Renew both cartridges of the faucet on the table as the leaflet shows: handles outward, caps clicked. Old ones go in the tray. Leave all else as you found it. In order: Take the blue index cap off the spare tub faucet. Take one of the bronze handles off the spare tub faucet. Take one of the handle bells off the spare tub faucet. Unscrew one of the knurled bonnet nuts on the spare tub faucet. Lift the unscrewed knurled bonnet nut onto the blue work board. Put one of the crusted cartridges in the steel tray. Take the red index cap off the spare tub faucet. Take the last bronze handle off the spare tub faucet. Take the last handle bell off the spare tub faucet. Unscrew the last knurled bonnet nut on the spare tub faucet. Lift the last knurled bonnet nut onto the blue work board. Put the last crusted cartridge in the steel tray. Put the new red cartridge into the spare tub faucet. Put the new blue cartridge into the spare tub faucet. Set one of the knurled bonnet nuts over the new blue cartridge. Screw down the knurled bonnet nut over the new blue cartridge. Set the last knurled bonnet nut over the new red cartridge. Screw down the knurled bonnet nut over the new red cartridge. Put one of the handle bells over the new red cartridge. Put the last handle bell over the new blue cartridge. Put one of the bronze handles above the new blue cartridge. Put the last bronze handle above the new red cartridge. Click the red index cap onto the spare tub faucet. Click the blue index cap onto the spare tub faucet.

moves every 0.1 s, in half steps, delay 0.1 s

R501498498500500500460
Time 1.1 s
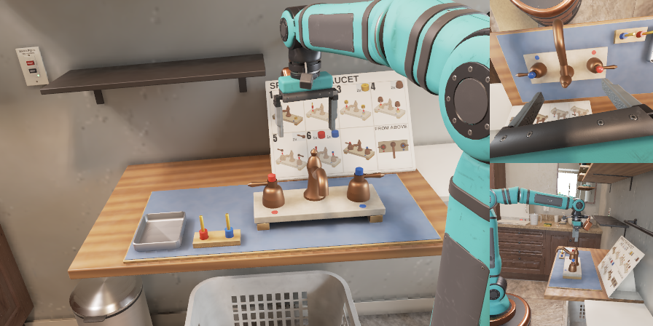C526 R531596477500600500401500487110

R511502497500512500460
R528510497500530500460
R549520496500558500460
R566528495500584500474
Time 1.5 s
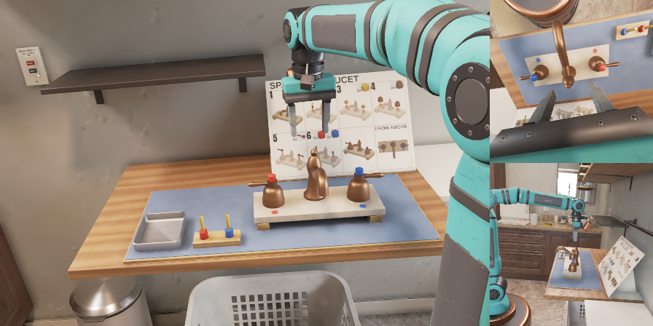C526 R535598477500600500400500503041

R574532495500604500500
R574534495500612500500
R572536494501614498500
R570538494501614498500
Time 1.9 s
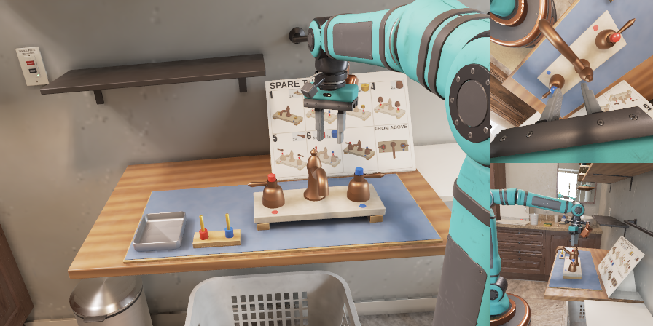C526 R547604476499600500422500563036

R568542495501614498500
R568548495501612498500
R557550497501598498500
R540548496501578498500
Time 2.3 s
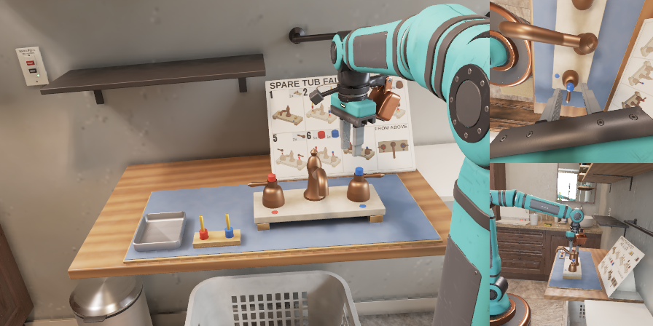C526 R559613476500600500479500598036

R522534496500550500500
R511518497
hold
hold
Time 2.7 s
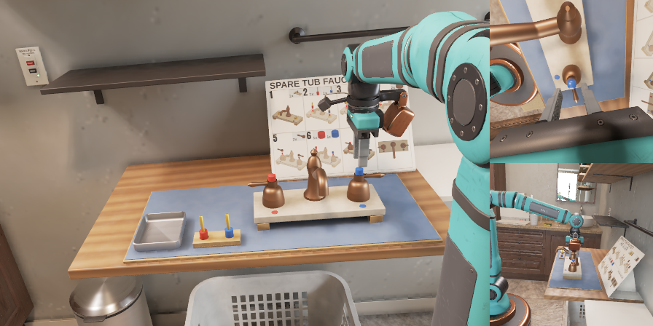C526 R562617476500600500501500600036

hold
hold
hold
R499496498
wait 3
R498512499
R498526499
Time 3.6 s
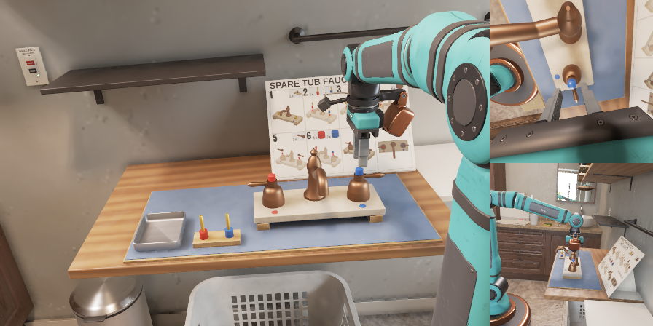C526 R562617476500600500501500600036

R498536499
R498534499
R500522500
hold
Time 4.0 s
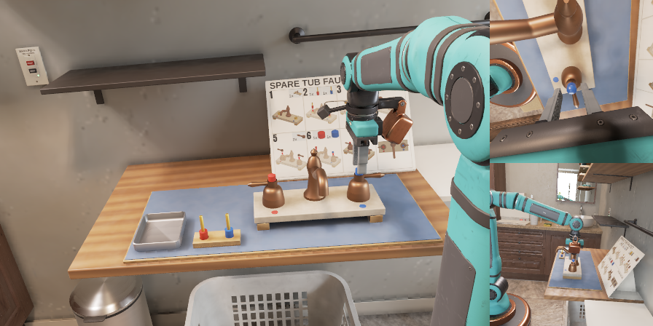C526 R562623476500600500501500600036

hold
R499498498
hold
R499498498501500498464
R501498498
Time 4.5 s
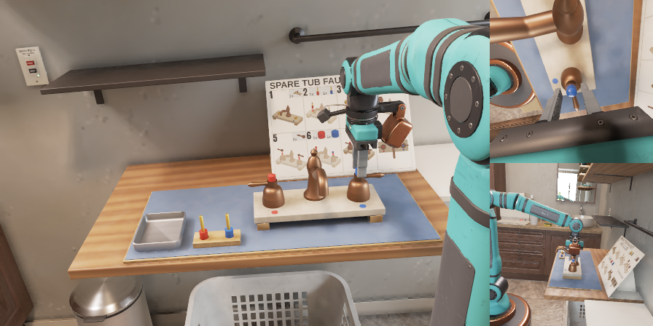C526 R562624476500600500501500600034

hold
hold
R501494498
R501476498
R501454498
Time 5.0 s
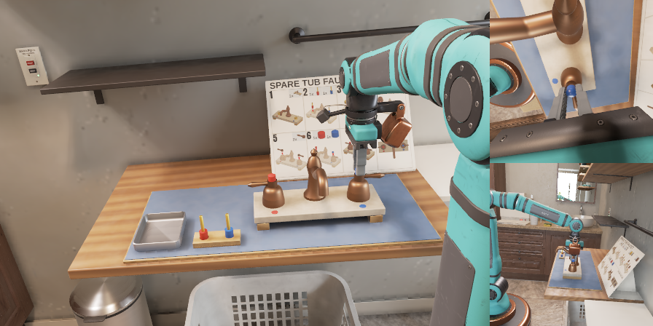C526 R562623476500600500501500600018

R504436501
R513440506
R539470525
R567506543
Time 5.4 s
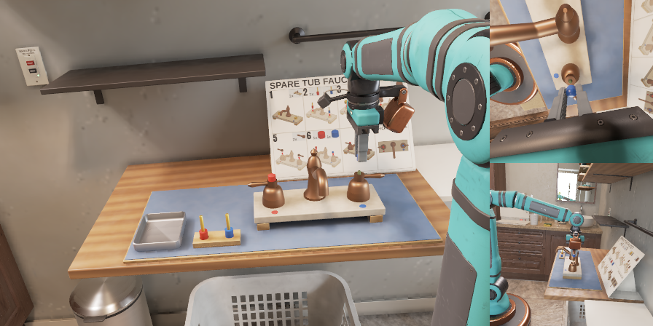C526 R564614478500600500501500600018

R592544560
R602566569
R604580567
R599592564
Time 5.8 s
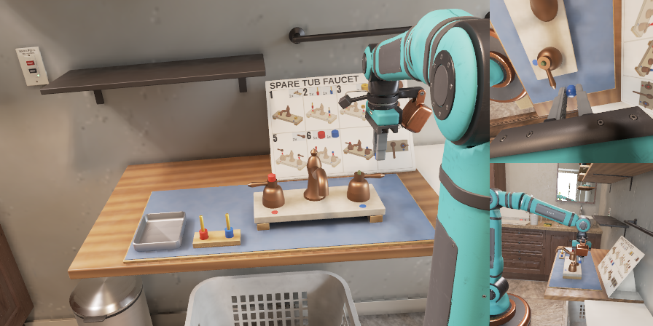C526 R581624489500600500501500600018

R583602553
R565608542
R539600525
R518584509
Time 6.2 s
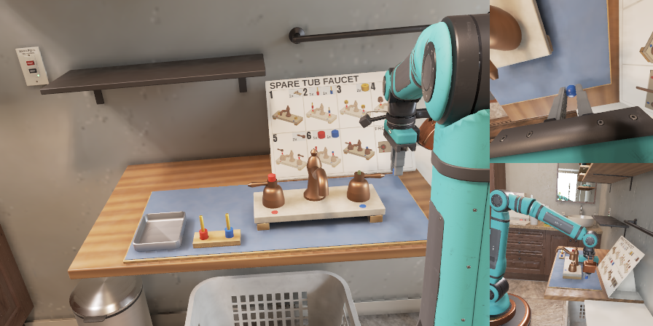C526 R593642498500600500501500600018

R504556499
R499532498
hold
hold
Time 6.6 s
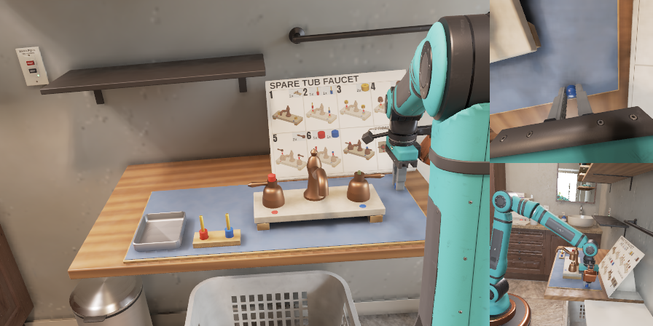C526 R594650498500600500501500600018

hold
R501498498500500500522
hold
hold
